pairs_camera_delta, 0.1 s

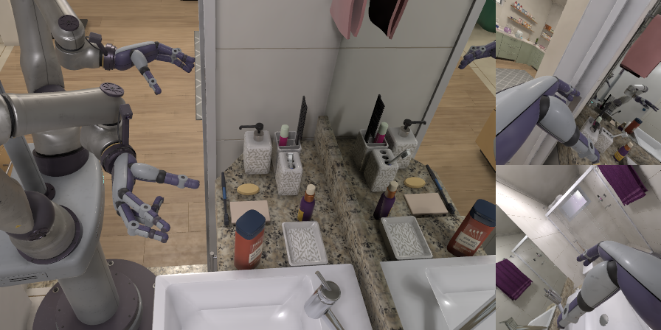R -121 70 735, 92 37 -8, -30 56 -77, 106, tips 17 -12 136, 28 115 137, 5 116 138, -11 31 89. L -187 -227 1082, 78 62 -6, -56 66 -49, 106, tips 17 12 136, 28 -115 137, 5 -116 138, -18 -116 134. Camera 883, 5 -70 -71

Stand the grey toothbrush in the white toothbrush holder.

R: position x=+3 y=-1 z=+11 rotation rx=-1.2 ry=-4.0 rz=+0.2 grip=-17 thumb thumb_x=+0 thumb_y=+12 thumb_z=+1 index index_x=-1 index_y=-12 index_z=+1 middle middle_x=+0 middle_y=-12 middle_z=+0 ring ring_x=+0 ring_y=+0 ring_z=+0 | L: position x=+0 y=+0 z=+0
